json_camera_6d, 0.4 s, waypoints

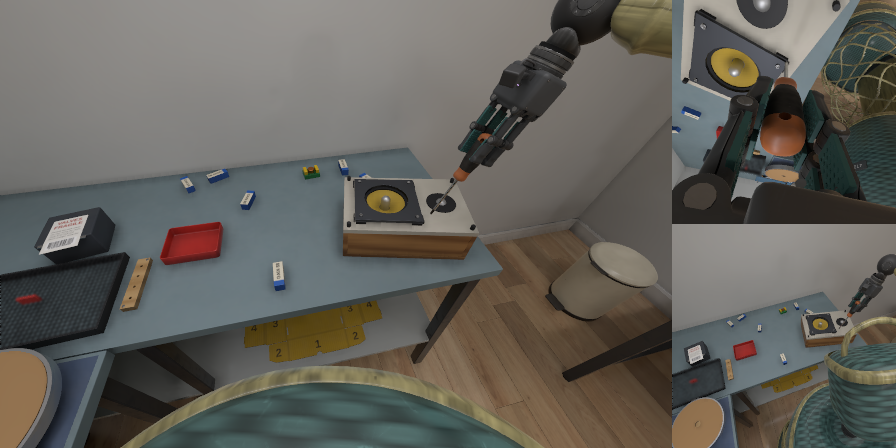R 282 -145 522, -35 71 61, 21 70 -68, 31. Base. Head 3 46. Camera 569, 0 -70 -72
{"arm": {"position": [0.282, -0.145, 0.522], "rotation": [0.912, 0.116, 0.394, 0.207, 0.699, -0.684], "gripper": 0.031}, "base": [0.000, 0.000, 0.000], "head": [0.058, 0.802]}

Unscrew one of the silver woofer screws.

{"arm": {"position": [0.239, -0.153, 0.510], "rotation": [0.975, -0.092, 0.201, 0.207, 0.701, -0.683], "gripper": 0.021}, "base": [0.000, 0.000, 0.000], "head": [0.057, 0.802]}
